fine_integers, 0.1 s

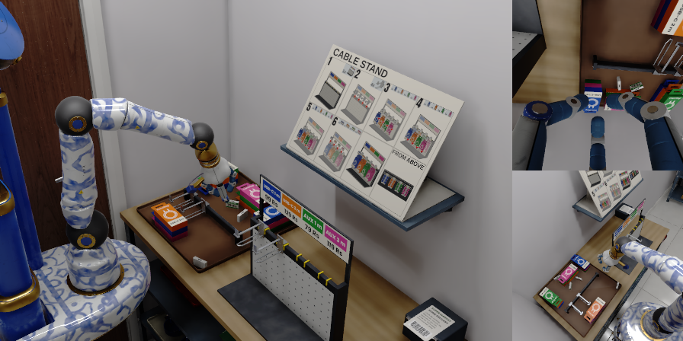R 457 -73 229, 35 9 -93, 36 91 23, 26, tips 0 -21 146, 18 10 146, -18 11 147. Base. Camera -404 -1342 1290, 51 67 -54, 79 -61 0
45737,-7312,22941,5707,27401,2379,2574,0,-2087,14642,1798,1021,14637,-1813,1072,14667,0,0,0

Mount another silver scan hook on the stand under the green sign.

47587,-2566,19813,5887,27556,2366,2579,0,-2090,14638,1810,1020,14632,-1818,1083,14663,0,2,0
